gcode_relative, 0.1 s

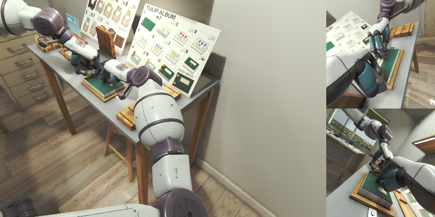R 652 240 44, -8 58 -81, -11 81 58, 0, tips 23 62 150, 35 69 156, 9 67 156. L 610 328 43, 1 -1 -100, -81 59 -1, 6, tips 27 -37 133, 27 -70 135, 9 -56 78. Base. Camera 369 -446 578, 48 54 -69, 78 -62 6

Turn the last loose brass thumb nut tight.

T2 G91 G1 X0.0 Y0.0 Z0.0 A0.0 B0.0 C0.0 S0.0
T2 M100 (thumb) 3.0 6.0 2.0
T2 M100 (index) -1.0 -5.0 3.0
